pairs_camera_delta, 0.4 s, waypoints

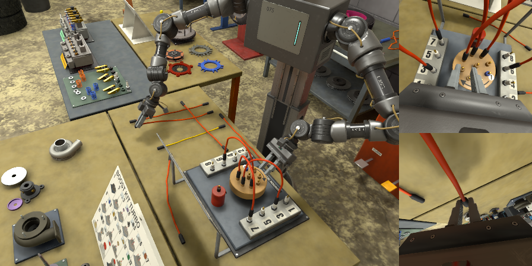R -310 -44 1502, -53 80 30, 32 51 -80, 15. L 260 145 1176, -61 75 26, -45 -60 66, 24. Base. Camera 1876, 2 -74 -68

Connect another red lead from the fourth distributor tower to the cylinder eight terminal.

R: position x=+48 y=-65 z=-87 rotation rx=-7.8 ry=+25.0 rz=-9.6 grip=-15 | L: position x=-28 y=-43 z=+46 rotation rx=+0.5 ry=+10.5 rz=+5.8 | base forward=+0 left=+0 turn_left=+0.0
